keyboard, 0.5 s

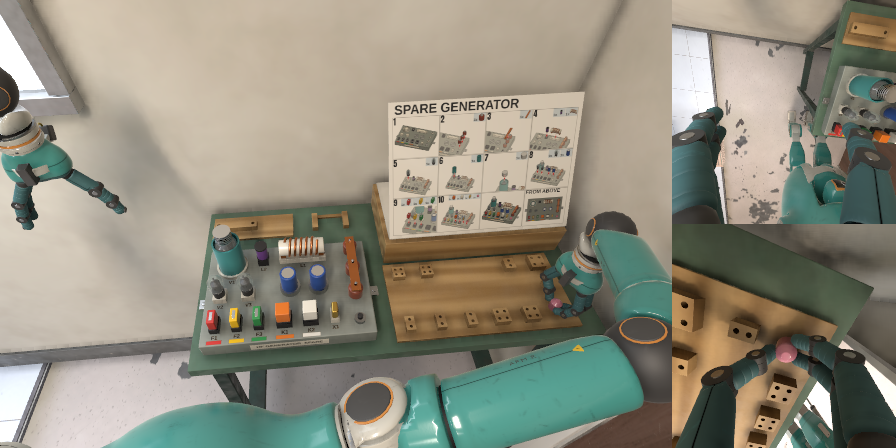R 471 773 452, -1 100 0, 47 0 -88, 14, tips 0 -15 145, 12 16 146, -12 15 146. L -461 511 480, 0 100 0, 99 0 17, 126, tips 0 75 145, 12 -74 147, -12 -74 147. Base. Camera 1621, -1 75 66, 100 1 0

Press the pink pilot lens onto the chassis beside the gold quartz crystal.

R> a28 r32 s3 q1 x13 thumb 0 2 -1 index 0 -3 -1 middle 0 -3 -1
